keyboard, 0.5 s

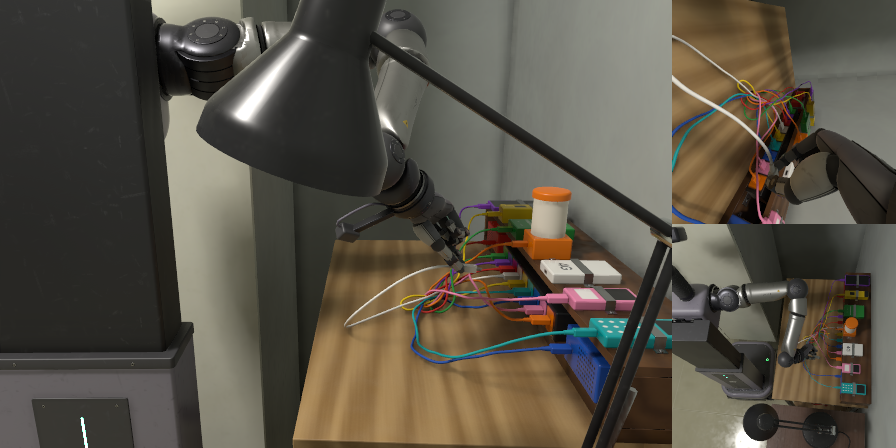R 163 259 711, 56 81 -18, 31 0 95, 3, tips 12 28 104, 13 49 105, 6 37 54, -9 36 48. Base. Camera 392, 0 28 96, 100 1 0

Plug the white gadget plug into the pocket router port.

> d73 f21 w33 q11 x3 thumb 1 5 -2 index 1 -5 -2 middle 0 0 -1 ring 0 1 -1
